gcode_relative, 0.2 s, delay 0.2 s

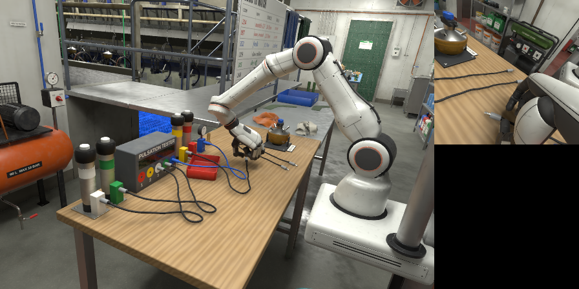R 525 -222 23, 8 -23 -97, -95 -32 0, 10, tips 24 44 155, 25 89 157, 9 62 105, -14 57 93, -30 56 85. Base. Camera 132 935 531, 40 -85 -35, -89 -45 8

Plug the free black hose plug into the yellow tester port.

G91 G1 X2.5 Y-4.0 Z-6.3 A-0.2 B0.1 C2.4 S9.3
